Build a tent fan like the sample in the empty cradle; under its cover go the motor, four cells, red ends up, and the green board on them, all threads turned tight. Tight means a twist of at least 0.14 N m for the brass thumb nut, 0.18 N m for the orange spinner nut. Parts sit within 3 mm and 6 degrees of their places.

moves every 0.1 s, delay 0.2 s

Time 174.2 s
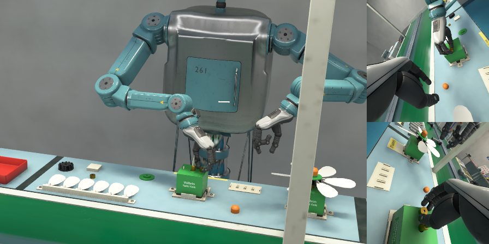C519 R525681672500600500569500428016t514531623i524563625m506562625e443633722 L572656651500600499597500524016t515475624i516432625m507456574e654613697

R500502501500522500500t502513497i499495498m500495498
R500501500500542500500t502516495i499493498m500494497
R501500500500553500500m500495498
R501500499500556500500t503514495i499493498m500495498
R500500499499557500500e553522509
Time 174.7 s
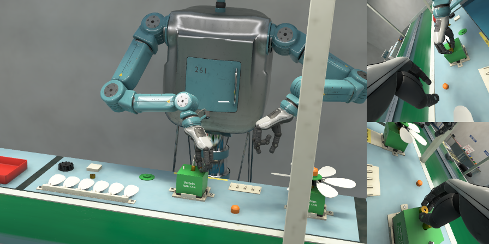C519 R525682672500600501527501404011t514534623i523561624m506560623e452642727 L572656651500600499597500524016t515475624i516432625m507456574e654613697

R500500499499557500500
R500500499499556500500e557508502
R499500499500552501500
R499500499500534501500e538501504
R499500500500514501500
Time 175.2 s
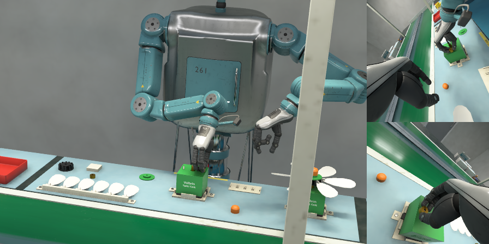C519 R525681672501600500435501424011t514534623i523561624m506559624e480649729 L572656651500600499597500524016t515475624i516432625m507456574e654613697

hold
hold
hold
R499499499t501507498i499497499m500498499
R499498499500496500500t500501500i500499500m500499500
R500498499499477500500t500499500i500501500m500501500e471496491
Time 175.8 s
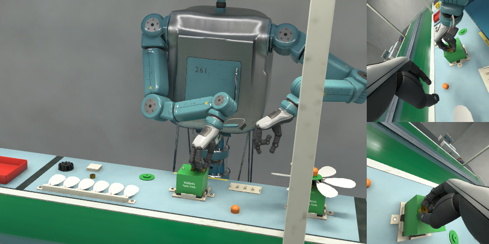C519 R525681672500600500426501433011t515534623i523561624m506559623e485649730 L572656651500600499597500524016t515475624i516432625m507456574e654613697

R500499499500457500500i500501500
R499500500500447500500m500501500e441490491
R500500500501444500500
R500500500501443500500i500499500
R501500500500443499500
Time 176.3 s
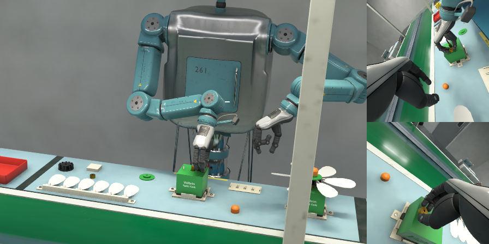C519 R525681672500600500477500403016t515531624i523562625m506560624e462645727 L572656651500600499597500524016t515475624i516432625m507456574e654613697

R501500501500444499500t499502499
R500499501500448499500
R500498500500467499500t499503499
R500499499500487499500
R501500500501497499500
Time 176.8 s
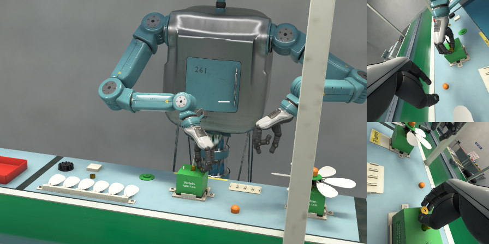C519 R525681672499600500565500424015t514532623i523562625m506561624e443633722 L572656651500600499597500524016t515475624i516432625m507456574e654613697

hold
Rt501503500
hold
Rt501498501i500502501m500502501
R500501500t502504499i500499500m500499500
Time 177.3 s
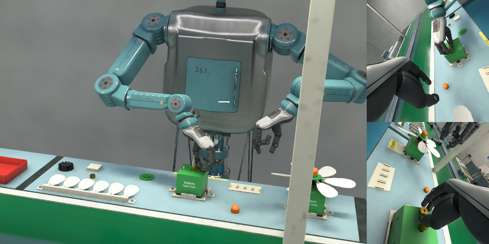C519 R525681672500600500569500428015t514531624i523562625m506561624e443632722 L572656651500600499597500524016t515475624i516432625m507456574e654613697

R500502500500512500500t502511497i499495499m500496499
R500502501500533501500t502516495i499492498m500493498
R501500501500549501500i499494498
R501500500499555500500t503515496i499493498m500494498
R500500499499556500500m499493497e550525512
R500500499499557500500
